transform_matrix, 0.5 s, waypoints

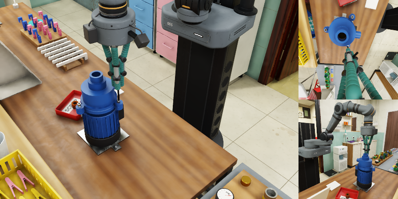R 594 138 227, 1 1 -100, -73 -68 -1, 4. Base. Camera 1048 639 732, -58 -50 -64, -66 75 1
matrix: 0.681 -0.732 0.011 0.594 -0.732 -0.681 0.007 0.138 0.003 -0.013 -1.000 0.227; gripper: 0.004
base: 0.000 0.000 0.000

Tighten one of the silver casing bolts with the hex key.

matrix: 0.999 -0.032 0.005 0.593 -0.032 -0.999 0.010 0.138 0.005 -0.010 -1.000 0.221; gripper: 0.000
